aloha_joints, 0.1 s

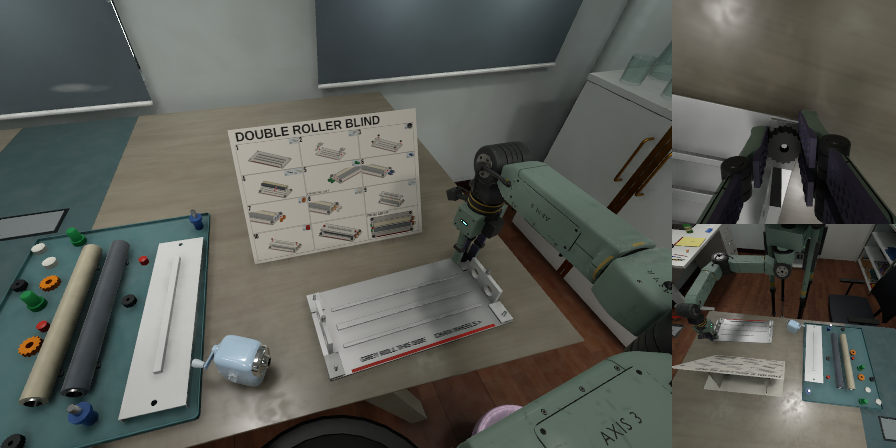R joints 73 92 -93 89 -88 87 -16, 722 -272 781, 0 0 -100, 52 -85 0, 22. Torso joints 613. Base. Head 2 45. Camera 238 3 1346, 71 2 -70, 3 -100 0
[1.274, 1.606, -1.620, 1.546, -1.538, 1.521, -0.282, 0.19, 0.613, 0.000, 0.000, 0.000, 0.031, 0.780]

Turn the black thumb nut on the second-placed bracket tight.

[1.274, 1.604, -1.615, 1.547, -1.541, 1.526, 0.026, 0.06, 0.612, 0.000, 0.000, 0.000, 0.033, 0.781]
